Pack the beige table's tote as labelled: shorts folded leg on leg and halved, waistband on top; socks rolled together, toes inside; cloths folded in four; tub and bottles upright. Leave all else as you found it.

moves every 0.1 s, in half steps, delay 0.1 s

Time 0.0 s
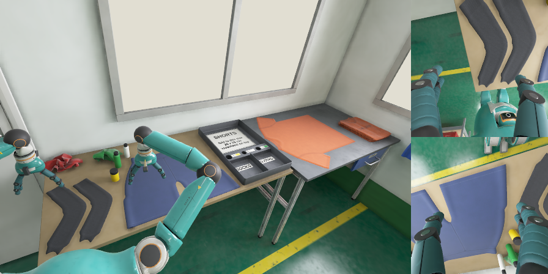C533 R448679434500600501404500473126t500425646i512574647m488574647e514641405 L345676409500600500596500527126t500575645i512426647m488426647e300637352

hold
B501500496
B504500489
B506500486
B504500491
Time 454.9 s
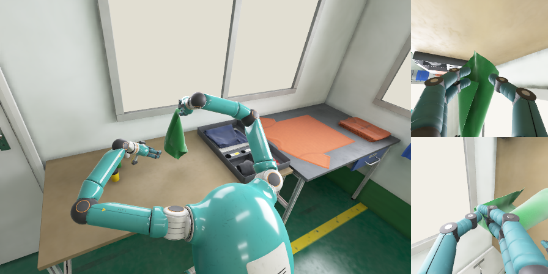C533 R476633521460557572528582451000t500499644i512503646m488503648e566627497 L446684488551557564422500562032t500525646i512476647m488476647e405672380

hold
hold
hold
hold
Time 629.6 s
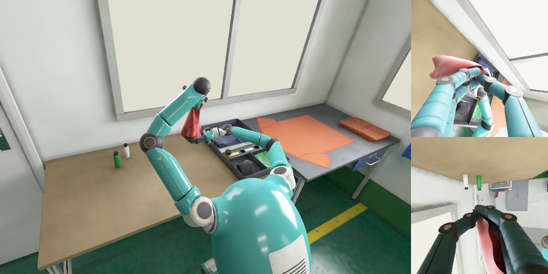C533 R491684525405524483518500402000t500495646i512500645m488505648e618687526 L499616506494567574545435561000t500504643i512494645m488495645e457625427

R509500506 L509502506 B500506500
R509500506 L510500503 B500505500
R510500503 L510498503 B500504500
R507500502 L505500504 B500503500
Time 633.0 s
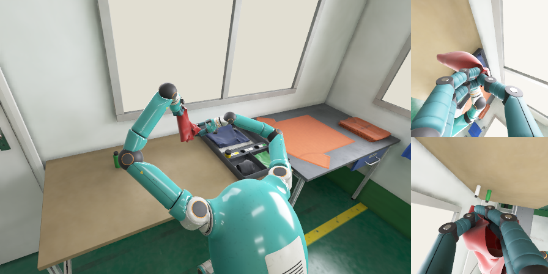C533 R495671528415552506515535408000t500495646i512499645m488505648e615666524 L475625499518567572495427568000t500504643i512493645m488495645e436640414

R501474502522504486500e481460494 L470522492497490472500
R500474500521504487500e482460493 L472520493497492472500
R499472498519506489500 L476522495498492474500
R497472500519508486500 L480522497497492475500
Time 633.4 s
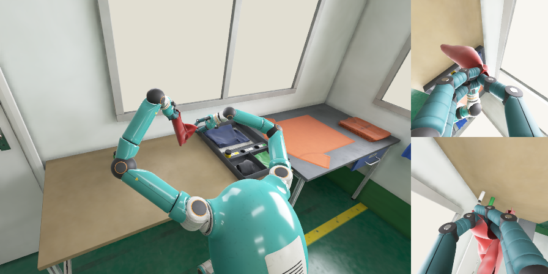C533 R495666528420558516516546413000t500495646i512499645m488505648e611658522 L470629498526564573477431569000t500504643i512493645m488496645e431646408

R497472500519508486500 L483522497496492474500
R497470500519506486500 L482524499493490473500
R497468500519508486500 L484526499489490475500
R496468498521508487500 L484528499489492475500
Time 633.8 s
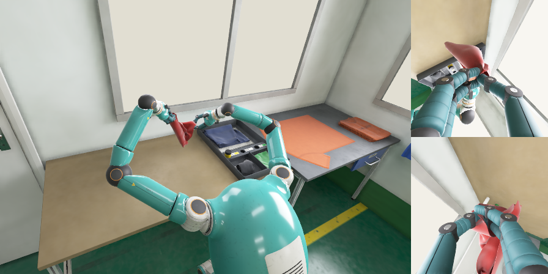C533 R495659529428563529517557420000t500495646i512499645m488506648e605650520 L466634497533561572459441570000t500504643i512493645m488496645e429651405

R496470498519508489500i500486492 L484530499489492475500
R496468501518508487500 L484530499489492475500
R494466499519508486500 L487532499489492475500
R493466498519508486500 L487536499488490477500
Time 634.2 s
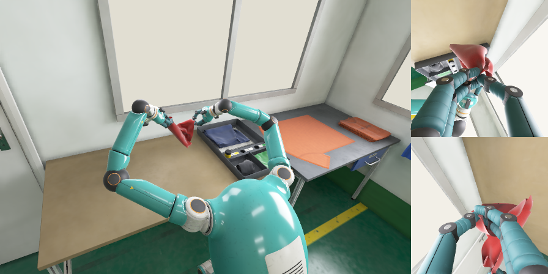C533 R495652529436564542519566427000t500496646i512498644m488506648e598643517 L463641497540560569445456571000t500504643i512493645m488496645e426655401

R493466498519508486500 L487536499488490477500
R494464499521508487500 L488536501489492475500e493514478
R492464499521508487500 L490538500489492475500
R490464497518508487500 L490540500489490475500
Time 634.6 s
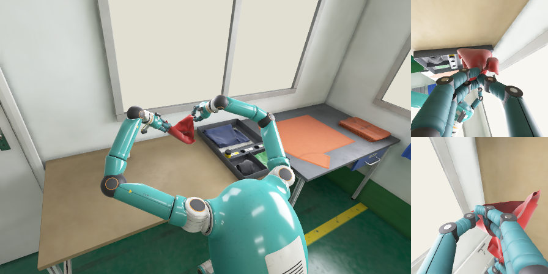C533 R493644529446563555522574437000t500496646i512498644m488506648e591636512 L460649497547558567434473570000t500504643i512493645m488496645e425658397

R490462497518508487500 L491542501489490475500
R490462497521508487500 L494542502489492475500
R490464497521506487500e472468468 L496540501489492475500
R493474498515506489500e480474473 L496532501491494481500
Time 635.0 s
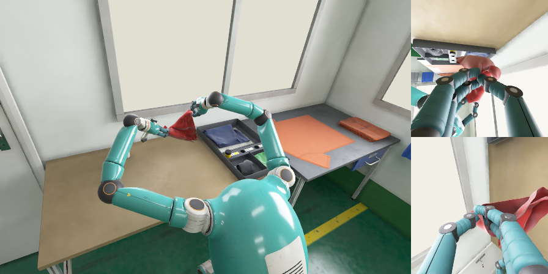C533 R491636529456559567526580446000t500496646i512498644m488506648e583629506 L459658498553555565426492567000t500504643i512493645m488497645e424662393

R496482498508504494500 L498520501495496489500
L501510502
R498498501
hold
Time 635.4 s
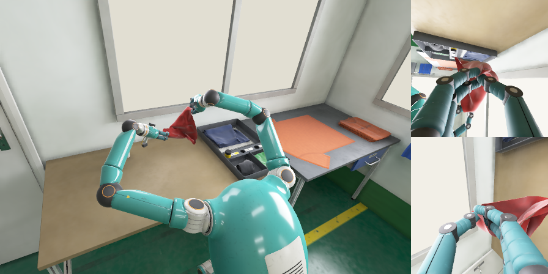C533 R491633529459558571528582450000t500496646i512498644m488506648e582627503 L459661498555553565424500565000t500504643i512493645m488497645e423663393

hold
hold
hold
hold
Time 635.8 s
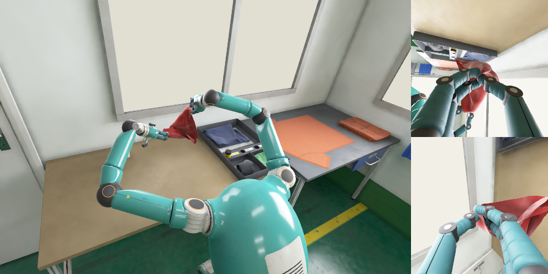C533 R491633529459558571528582450000t500496646i512498644m488506648e581627503 L459661498555553565424500565000t500504643i512493645m488497645e423663393

hold
hold
Lt500484491i500514493m500511494
Lt500493497i500507497m500504498
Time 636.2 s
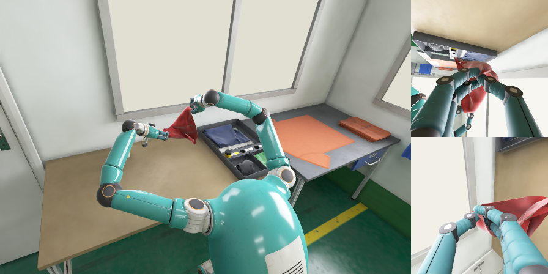C533 R491633529459558571528582450000t500496646i512498644m488506648e581627503 L459661498555553565424500565000t500504643i512493645m488497645e423663393

Lt500504501i500499500m500496501
Lt500508502i500496501m500493502
Lt500508503m500493502
Lt500507502
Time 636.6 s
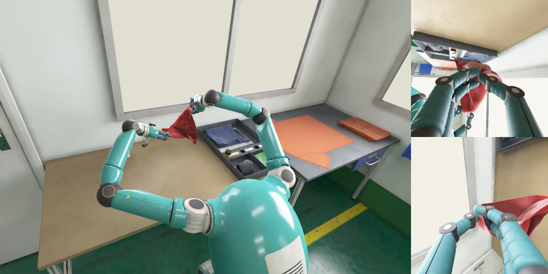C533 R491633529459558571528582450000t500496646i512498644m488506648e581627503 L459661498555553565424500565004t500511645i512490646m488490647e423663393

Lt500505501i500496501m500495501
Lt500503500m500497500
Lt500501500
hold
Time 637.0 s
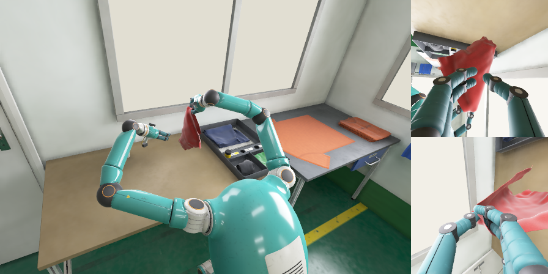C533 R491633529459558571528582450000t500496646i512498644m488506648e581627503 L459661498555553565424500565011t500515646i512487647m488486647e423663393

Lt500503500i500496500m500497500
hold
Li500497500
hold
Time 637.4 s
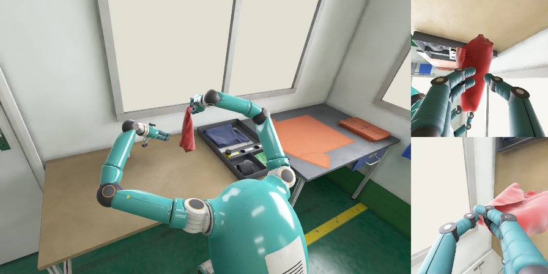C533 R491633529459558571528582450000t500496646i512498644m488506648e581627503 L459661498555553565424500565016t500517646i512484647m488484647e423663393

Lt500503500i500497500m500497500
hold
hold
hold
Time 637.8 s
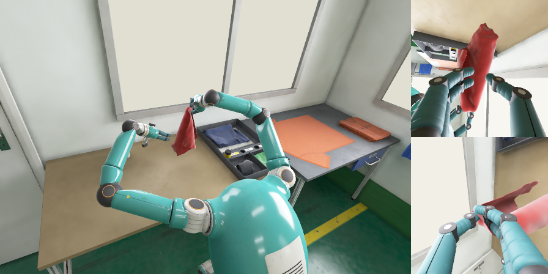C533 R491633529459558571528582450000t500496646i512498644m488506648e581627503 L459661498555553565424500565021t500520646i512482647m488482647e423663393

L499504498t500503500i500497500m500497500
L498508494
L499512491t500505500i500495500m500495500
L497514490t500503500
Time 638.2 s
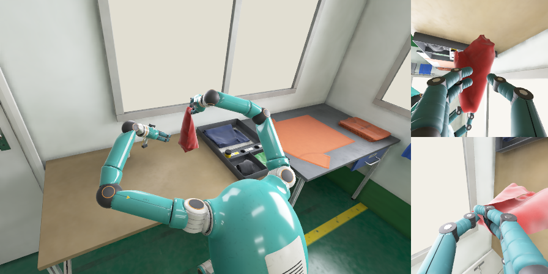C533 R491633529459558571528582450000t500496646i512498644m488506648e581627503 L458663497555553565424500565027t500523646i512479647m488479647e423663391

L500516493
L502520496
L503530500498498501500
L506542501
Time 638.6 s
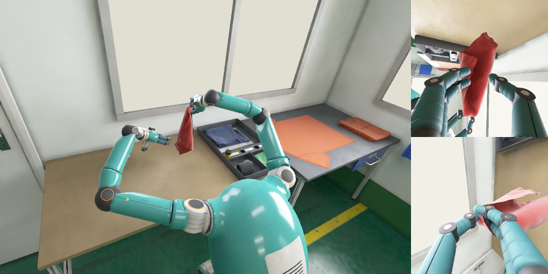C533 R491633529459558571528582450000t500496646i512498644m488506648e581627503 L459669496554554565423500564032t500525646i512476647m488476647e423664389

L507550500497498502500
L507552500497498502500
L507550500497498502500
L507550500497498502500
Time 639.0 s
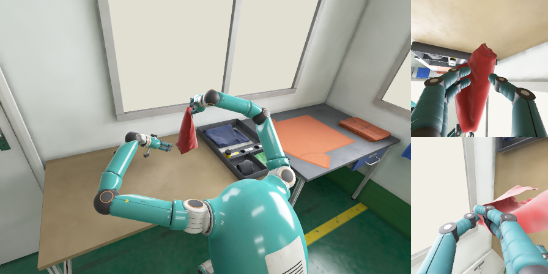C533 R491633529459558571528582450000t500496646i512498644m488506648e581627503 L460680496552556564422500563032t500525646i512476647m488476647e423666386

L507542500
Rm500477488 L506530501498498501500
L503516500
L500506500
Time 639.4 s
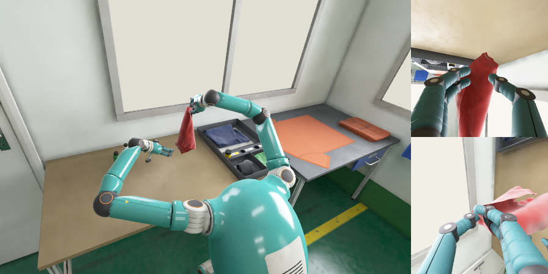C533 R491633529459558571528582450000t500496646i512498644m488506648e581627503 L461686496551557564422500562032t500525646i512476647m488476647e422668386

hold
L500500500
hold
hold
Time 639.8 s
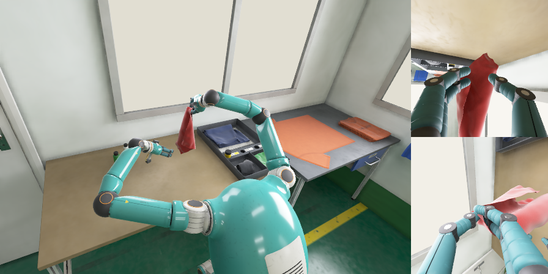C533 R491633529459558571528582450000t500496646i512498644m488506648e581627503 L461686496551557564422500562032t500525646i512476647m488476647e422668386

hold
hold
hold
hold
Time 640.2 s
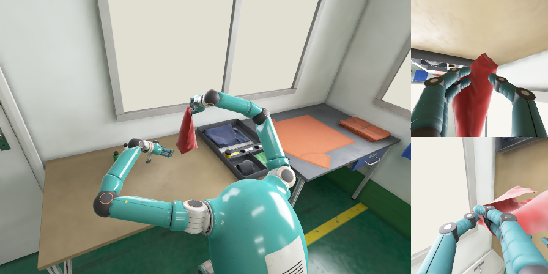C533 R491633529459558571528582450000t500496646i512498644m488506648e581627503 L461686496551557564422500562032t500525646i512476647m488476647e422668386

hold
hold
hold
hold
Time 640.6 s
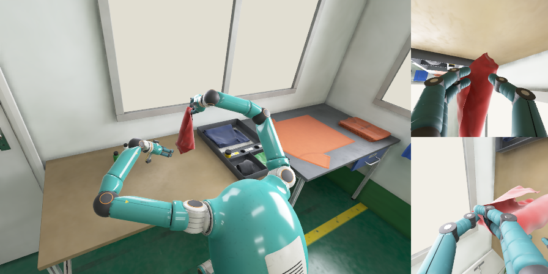C533 R491633529459558571528582450000t500496646i512498644m488506648e581627503 L461686496551557564422500562032t500525646i512476647m488476647e422668386

hold
hold
hold
hold
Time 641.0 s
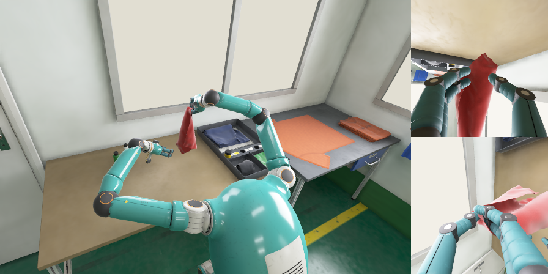C533 R491633529459558571528582450000t500496646i512498644m488506648e581627503 L461686496551557564422500562032t500525646i512476647m488476647e422668386

hold
hold
hold
hold
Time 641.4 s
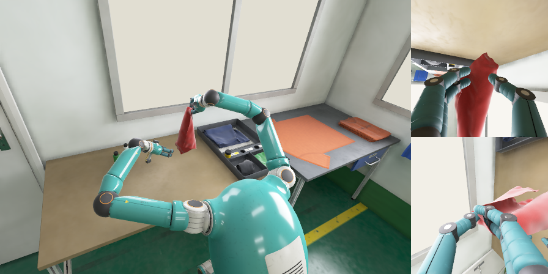C533 R491633529459558571528582450000t500496646i512498644m488506648e581627503 L461686496551557564422500562032t500525646i512476647m488476647e422668386

hold
hold
hold
hold
